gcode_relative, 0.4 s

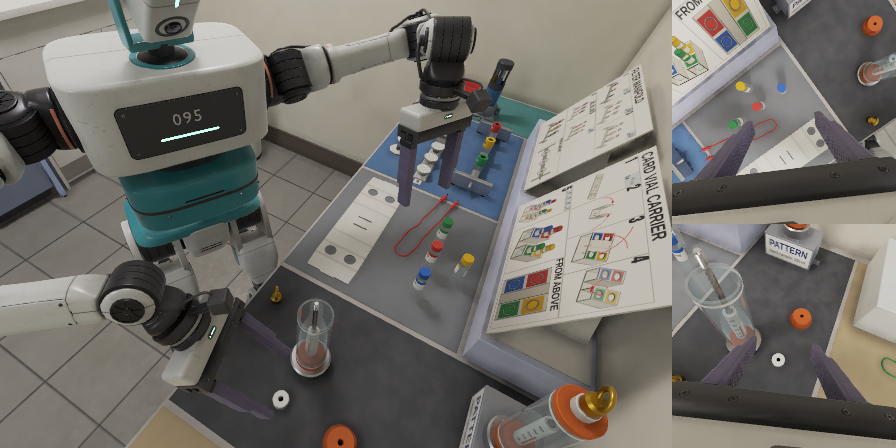R 526 -35 925, 44 46 -77, 72 -69 0, 86. L 405 350 1077, 21 0 -98, 0 -100 0, 96. Base. Camera 712 -101 1514, -53 42 -74, 54 84 10

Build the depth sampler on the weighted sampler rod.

T1 G91 G1 X80.1 Y30.8 Z-27.6 A0.2 B-0.1 C2.5 S95.9
